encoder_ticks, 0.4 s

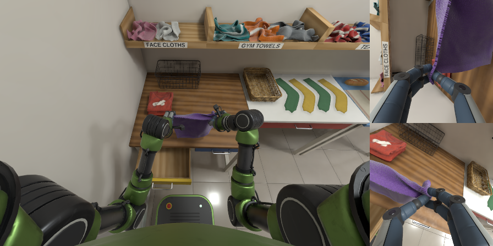R joints 1 -1 137 35 -108 61, 520 -166 1053, 75 0 -66, 36 -84 41, 0, tips 0 -13 141, 12 0 146, -12 -8 142. L joints -23 -2 135 -3 -109 14, 523 65 1052, 88 -16 -45, -46 1 -89, 0, tips 0 6 146, 12 -6 147, -12 -4 147. Torso joints 647. Base. Head 0 57. Camera 102 0 1639, 54 0 -84, 0 -100 0
2056,2032,3604,2443,819,2742,0,0,-13,141,12,0,146,-12,-8,142,1783,2025,3580,2019,804,2209,0,0,6,146,12,-6,147,-12,-4,147,647,0,0,2048,2048,2699

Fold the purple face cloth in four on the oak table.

2073,2059,3583,2496,851,2925,0,0,8,131,12,-23,132,-12,-20,134,1779,2039,3569,2020,794,2213,0,0,-25,125,12,20,132,-12,22,132,647,0,0,2048,2048,2699
